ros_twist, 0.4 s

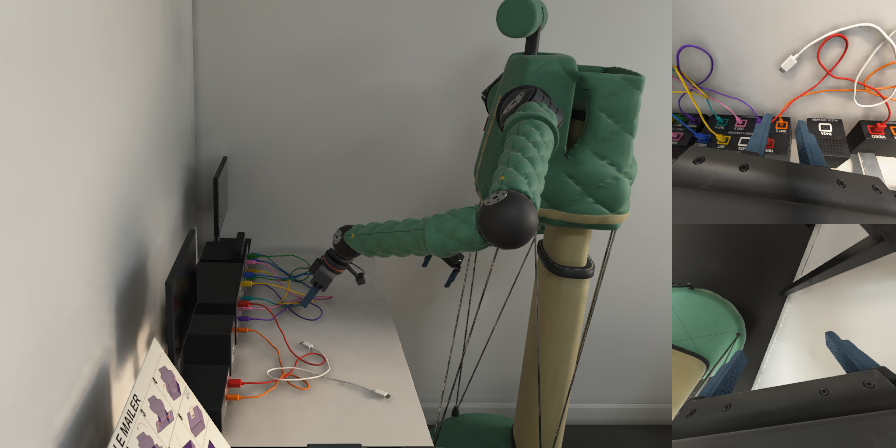R 246 -225 -5, 33 -15 -93, 68 -65 35, 110. L 629 422 147, 51 -6 -86, 13 99 0, 34. Base. Camera 413 2043 889, 9 -95 -31, -99 -11 4

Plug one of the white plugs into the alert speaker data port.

right_twist: {linear: {x: 0.000, y: 0.000, z: 0.000}, angular: {x: 0.00, y: 0.00, z: 0.00}}
right_gripper: {position: 0.110}
left_twist: {linear: {x: -0.017, y: -0.008, z: -0.038}, angular: {x: 0.07, y: 0.15, z: -1.05}}
left_gripper: {position: 0.034}
cmd_vel: {linear: {x: 0.000, y: 0.000}, angular: {z: 0.000}}
